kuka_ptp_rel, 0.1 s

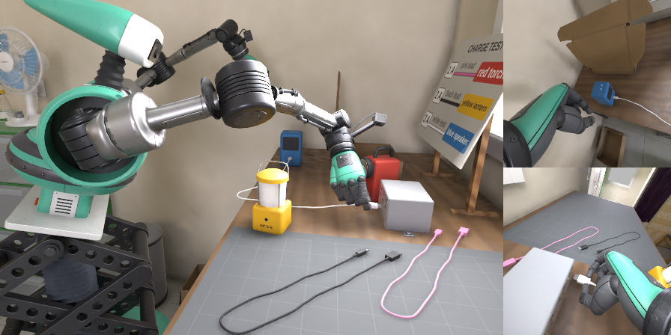R joints 130 26 -128 71 -94 102 -11, 653 -323 38, 32 -26 -91, -59 -81 3, 5, tips 17 33 107, 18 59 108, 7 46 62, -10 43 55, -22 42 50. L joints 145 51 -95 103 89 -90 65, 566 181 249, -5 -9 -99, -98 -21 7, 0, tips 15 -37 125, 16 -57 126, 6 -44 74, -10 -40 66, -21 -39 59. Torso joints 103. Base. Camera 183 -909 351, 30 91 -29, 95 -32 -1

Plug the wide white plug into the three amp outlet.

R: PTP_REL {A1 -0.12, A2 -0.14, A3 0.00, A4 -0.41, A5 -0.04, A6 -0.06, A7 -0.24}
R: GRIP(0.0)
